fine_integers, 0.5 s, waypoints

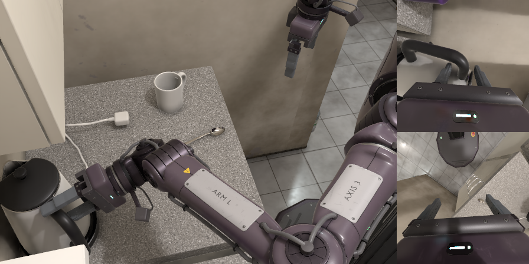R 305 37 267, 0 0 -100, 0 100 0, 110. L 537 613 194, 50 83 -24, 7 23 97, 55. Camera 129 758 865, 34 -53 -78, -85 -53 0
30549,3696,26723,13,-31397,37,11000,53721,61251,19353,5293,21540,16648,5498

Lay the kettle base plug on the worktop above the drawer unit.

30540,3683,26734,13,-31393,43,11000,51528,56642,20531,5817,21518,16575,5798
